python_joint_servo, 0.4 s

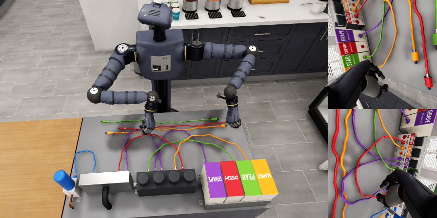R joints 82 29 -95 120 42 -101 33, 483 -133 973, 17 -70 -70, 77 53 -34, 7, tips 15 31 124, 16 62 125, 6 44 75, -10 41 66, -21 39 60. L joints 100 85 -113 122 47 -61 -6, 471 449 973, 17 68 -72, -74 56 36, 6, tips 15 -32 124, 16 -62 125, 6 -43 74, -10 -41 66, -22 -39 60. Torso joints 723. Base. Camera 1167 -15 2052, -62 2 -79, 5 100 -2
right.servo_j([1.432, 0.512, -1.657, 2.089, 0.735, -1.764, 0.577])
right.gripper.move(0.007)
right.move_thumb(0.015, 0.031, 0.124)
right.move_index(0.016, 0.062, 0.125)
right.move_middle(0.006, 0.044, 0.075)
right.move_ring(-0.010, 0.041, 0.066)
right.move_little(-0.021, 0.039, 0.060)
left.servo_j([1.745, 1.483, -1.974, 2.133, 0.827, -1.060, -0.113])
left.gripper.move(0.006)
left.move_thumb(0.015, -0.032, 0.124)
left.move_index(0.016, -0.062, 0.125)
left.move_middle(0.006, -0.043, 0.074)
left.move_ring(-0.010, -0.041, 0.066)
left.move_little(-0.022, -0.039, 0.060)
torso.move(0.723)
base.move(0.000, 0.000, 0.000)

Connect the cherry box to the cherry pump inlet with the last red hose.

right.servo_j([1.531, 0.529, -1.788, 2.089, 0.991, -1.869, 0.812])
right.gripper.move(0.006)
right.move_index(0.015, 0.062, 0.125)
right.move_little(-0.022, 0.039, 0.060)
left.servo_j([1.702, 1.499, -1.997, 2.271, 0.655, -1.277, 0.244])
left.move_thumb(0.015, -0.031, 0.125)
left.move_index(0.015, -0.062, 0.125)
left.move_middle(0.006, -0.044, 0.074)
left.move_ring(-0.010, -0.041, 0.065)
left.move_little(-0.021, -0.039, 0.059)
